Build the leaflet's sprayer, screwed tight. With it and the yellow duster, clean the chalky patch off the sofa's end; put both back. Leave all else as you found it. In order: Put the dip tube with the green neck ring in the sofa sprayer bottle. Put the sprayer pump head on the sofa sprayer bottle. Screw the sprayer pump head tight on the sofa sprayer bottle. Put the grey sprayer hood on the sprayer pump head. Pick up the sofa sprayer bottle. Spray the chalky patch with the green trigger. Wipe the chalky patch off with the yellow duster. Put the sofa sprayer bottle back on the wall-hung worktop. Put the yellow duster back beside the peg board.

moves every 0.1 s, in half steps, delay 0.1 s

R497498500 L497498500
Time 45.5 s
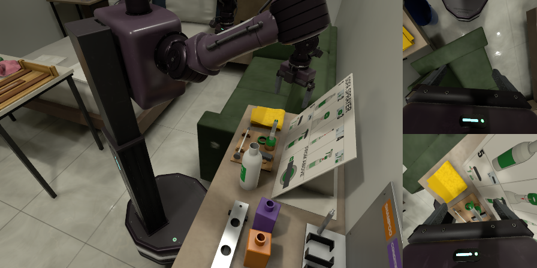C542 R576628435500600500561500420110e543536371 L523625533500600500439500579110e452539550

R497494500 L497496500
R497484500e502486507 L497486500e504488498
R497470500e503470505 L497472500e503474500
R496460499e503460505 L496460499e503462500
R496452499e501456506 L494452501e504458498
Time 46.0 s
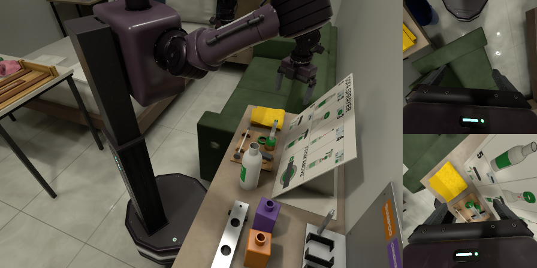C542 R576624435500600500561500420110e543533371 L524620533500600500439500579110e452536550

R497448500e499454507 L496448502e503458497
R497452500e502456507 L497452500e504460498
R497458500e505458507 L497458500e506460499
R497456500e502456507 L497458500e504458498
R497458500e502458507 L497460500e504462498
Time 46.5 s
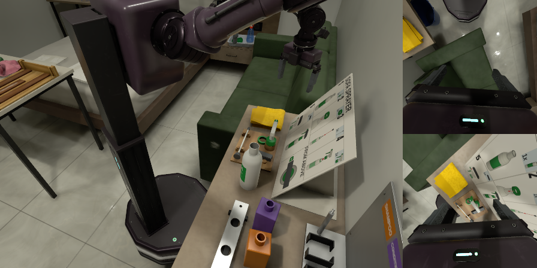C542 R576611435500600500561500420110e543521371 L523608533500600500439500579110e452524550

R496460499e502460507 L496460499e504464498
R496460499e503460505 L496460499e504464498
R496460499e505460507 L497460500e504462498
R497458500e504458508 L497458500e504460498
R497458500e504458508 L497460500e504462498
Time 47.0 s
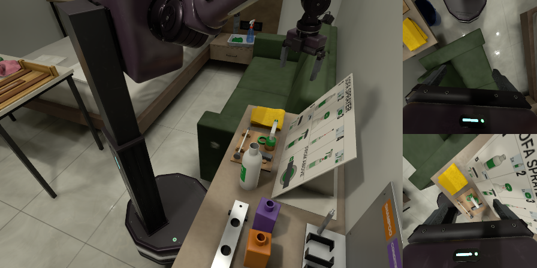C542 R576600435500600500561500420110e543510371 L523597533500600500439500579110e452513550

R497460500e504458508 L497462500e506464499
R494464501e505460507 L496464502e506464499
R494472501e506464508 L496472502e506468499
R497486500e506480508 L496486499e506484499
hold
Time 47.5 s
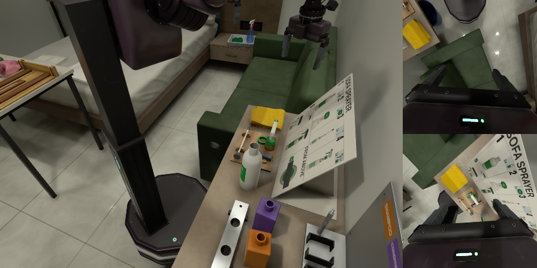C542 R576591435500600500561500420110e543500371 L523588533500600500439500579110e452503550

L497500500
hold
hold
hold
B500500497
B498499490
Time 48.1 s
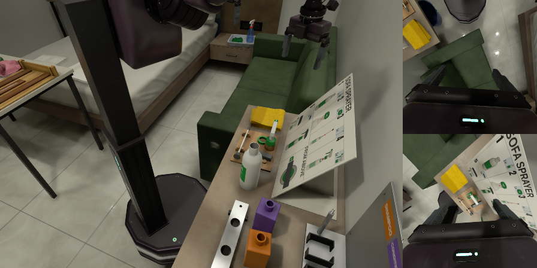C542 R576592435500600500561500420110e543499371 L524588533500600500439500579110e453503550

B497497481
B495496472
B494496464
B492495456
B491494448
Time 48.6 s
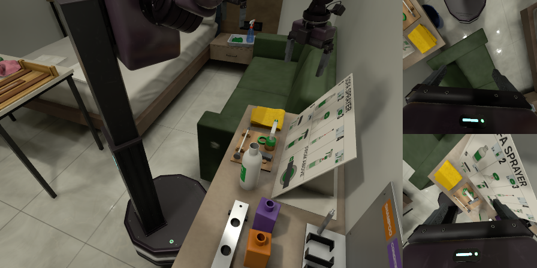C542 R574592419500600500552500415110e533499356 L532588521500600500447500585110e464503545

R496496499 B490493442
B489492436
B488492431
B487492426
B486491423
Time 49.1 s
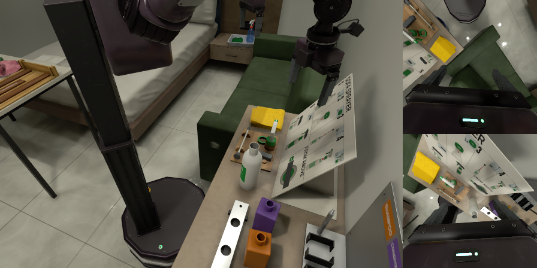C542 R563591380500600500531500405110e507499328 L546588490500600500469500595110e488503528

B486491421
B486491419
B486491419
B486491420
B487491422
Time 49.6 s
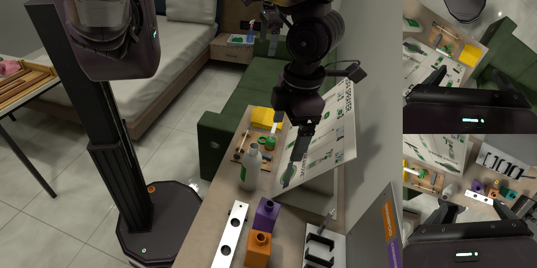C542 R539591341500600500503500400110e475499308 L553588451500600500497500600110e505502507

B487491425
B487492429
R497498503 B488492433
B490493438
B491494445
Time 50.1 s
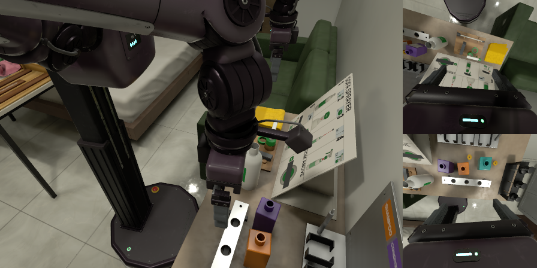C542 R505591309500600500475500403110e434499295 L549588411500600500524500597110e518503478

B492494452
B493495460
B494496468
B496497477
B498498486
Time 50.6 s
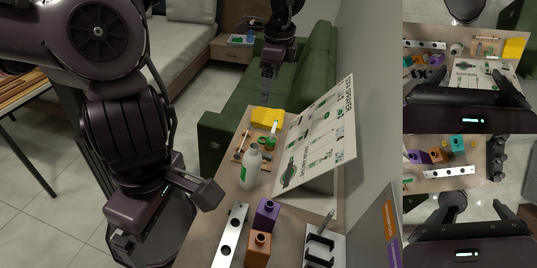C542 R478592294500600500458500409110e406499293 L540588386500600500542500591110e523503457

hold
hold
hold
hold
hold
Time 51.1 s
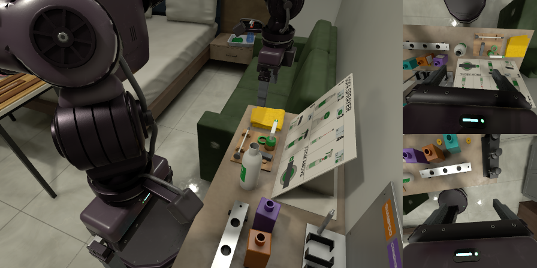C542 R477591293500600500457500410110e404499293 L540588384500600500543500590110e523503456

hold
hold
R497498500500502500500
R494496495500504497500
R489496488501506496500
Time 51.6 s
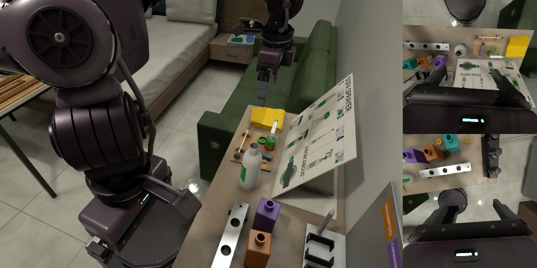C542 R476591292500600500456500410110e404499293 L539588384500600500543500590110e523503456

R483496483501508496500e480506499
R477498478502512494500e476506501
R475500477505514494500e468512497
R474502478506514492500e465520495
R474506481506514492500e458528494
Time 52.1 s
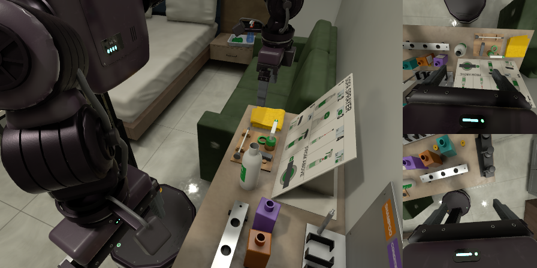C542 R472591287505600503448505415110e396503292 L539588384500600500543500590110e523503456

R473512486508516491500e458536494
R476518491510514490500e458542494
R482522500513512487500e463548495
R488528511516512487500
R499532523516508487500
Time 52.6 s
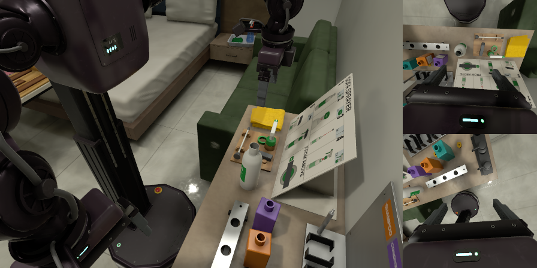C542 R466596283517598513438521424110e381518290 L539588384500600500543500590110e523502456

R509536533517504488500e486566491
R520536545519500487500e492574491
R530534558519496487500e505580488
R539530569519490487500
R549526579517486488500e534584487 L499500504
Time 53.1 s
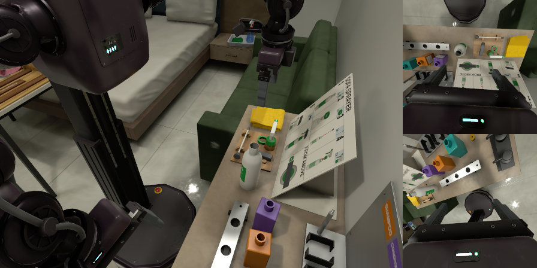C542 R470605292528592528440539430110e378533289 L539588384500600500543500590110e523503456

R554520586516484490500e547580487
R558510590513480490500e556568489
R558506592510476488500e562556491
R556500593506474489500e568548494
R548496592505474491500e575536494
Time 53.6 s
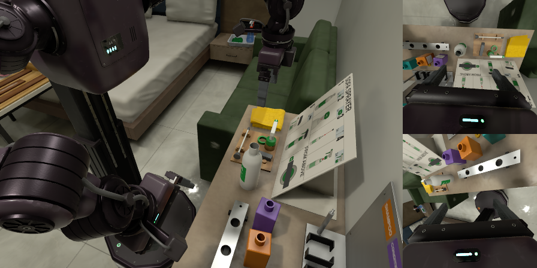C542 R486611315530584545458554428110e390551286 L540588384500600500543500590110e523503456

R542492587501474493500e573524496
R537490580498474493500e575512497
R531490575497474495500e574502499
R525490567497476495500e568500502
R518492557494478495500e561498504
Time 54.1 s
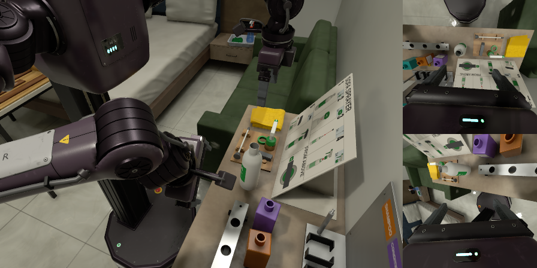C542 R497609338523582553480557420110e409556285 L540588384500600500543500590110e523503456

R513494547493480496500e556494505
R509494539494484498500e546490504
R507494532494486498500e536490504
R505496522494490498500e530492504
R503496515496494499500e520496504
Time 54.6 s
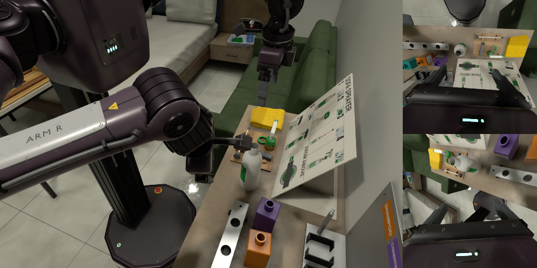C542 R502608350516585551498552415110e423553286 L540588384500600500543500590110e523503456

R501496508498496499500e513500503
Re507498501
hold
hold
hold
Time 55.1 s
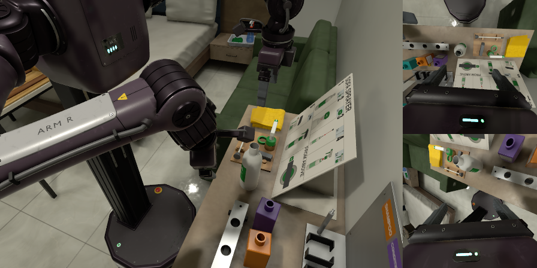C542 R502608351515585550500551414110e424553286 L540588384500600500543500590110e523503456

hold
hold
R496498505
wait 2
R502504507500498497460 L501504511497512500460e497496503
R505510509500494497460e512498502 L506510521497526500460e499496514
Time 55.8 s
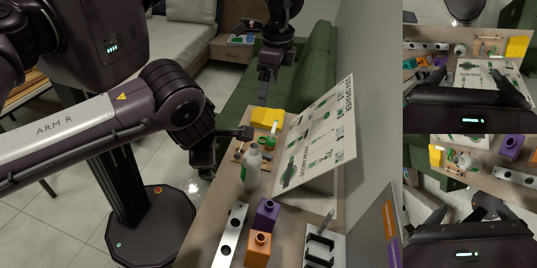C542 R502608352516585550501551414110e424553286 L540588385500600500546500589110e523502457

R507514514499490494460e516494503 L511516527496534499460e501502524
R509516515498490493460e515498504 L513520531493542499500e503506531
R509520518498488493460e516504506 L510522535493550499500e503508537
R509522520499486492466 L508524538491554498460e502508538
R508524522499486492500 L506526536491554498469e500508541
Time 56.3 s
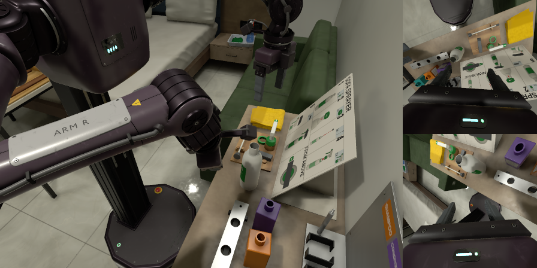C542 R505613356515584551514550414069e428553287 L543594393499600494579504561072e523503467

R506522521498486490500 L505524535490556497500
R505520522496484489500 L503522531489556494500
R504518524496482489500 L500522528489556494500e502522538
R502518525493480489500 L500520526489556494500e505534541
R501518527493480489500 L498518524488556493500e502532541
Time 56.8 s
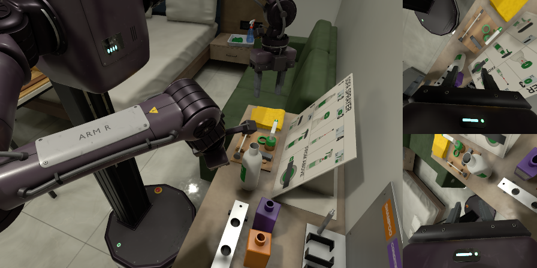C542 R506619362515585551532545416042e432556289 L544601401498599485599504512055e522508479

R500514528493480489500 L498516522488556490500e499530538
R497514529492478488500 L498516519488556490500e498532537
R496512530492478488500 L497514516487556487500
R497510532492478488500 L497512513486556486500e493526536
R496510530490476487500 L498508512487554484500e493528536
